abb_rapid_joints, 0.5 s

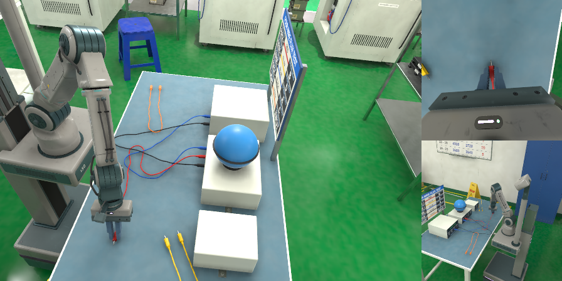R joints 6 32 -36 124 21 17 23, 406 -309 16, 6 -30 -95, -98 -20 0, 11. Torso joints 443. Base. Camera 714 -713 904, -7 71 -71, 98 18 7
MoveAbsJ [5.8,31.9,-36.2,123.7,21.1,17.1,23.5], vmax, fine, tool0;
g_MoveTo 11.3;
Set_torso [442.9];
Set_base [0.0,0.0,0.0];

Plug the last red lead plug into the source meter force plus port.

MoveAbsJ [-1.9,25.1,-42.9,124.5,15.2,22.7,24.8], vmax, fine, tool0;
g_MoveTo 0.2;
